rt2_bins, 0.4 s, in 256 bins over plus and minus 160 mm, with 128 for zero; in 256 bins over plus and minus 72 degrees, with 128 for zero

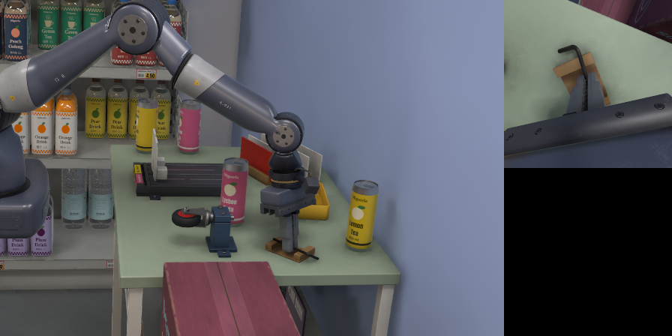R 651 -234 22, 11 -13 -99, -80 -60 -1, 4. Base. Camera 264 -1683 712, 19 92 -34, 98 -17 8

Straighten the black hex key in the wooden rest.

0 124 128 149 123 131 130 255 128 128 128
